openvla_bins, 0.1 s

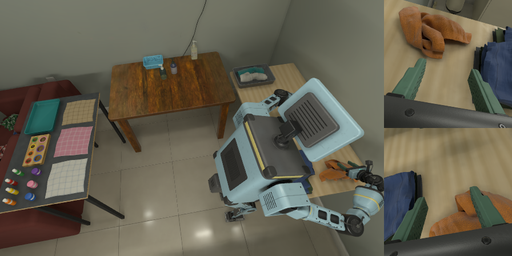R 972 228 1283, -11 -34 93, 99 -14 6, 61. L 942 62 1392, 14 99 8, -99 14 -8, 61. Base. Camera 2207, -4 -55 -83

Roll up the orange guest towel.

128 131 133 128 130 127 142 129 131 133 128 128 128 141 128 128 128
